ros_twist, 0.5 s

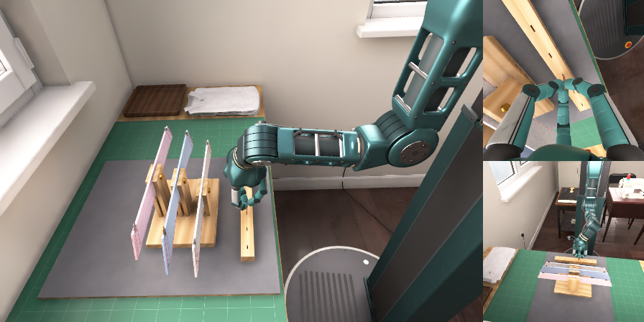R 387 -9 81, -1 0 -100, -59 81 0, 3, tips 0 -8 153, 9 5 153, -9 5 153. Base. Camera 327 457 649, 10 -73 -68, -99 -11 -4

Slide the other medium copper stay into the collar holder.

twist: {linear: {x: 0.002, y: 0.002, z: 0.039}, angular: {x: 0.00, y: 0.00, z: 0.00}}
gripper: {position: 0.000}
thumb: {thumb_x: 0.000, thumb_y: 0.006, thumb_z: -0.006}
index: {index_x: -0.011, index_y: -0.006, index_z: -0.008}
middle: {middle_x: 0.009, middle_y: -0.006, middle_z: -0.008}
cmd_vel: {linear: {x: 0.000, y: 0.000}, angular: {z: 0.000}}
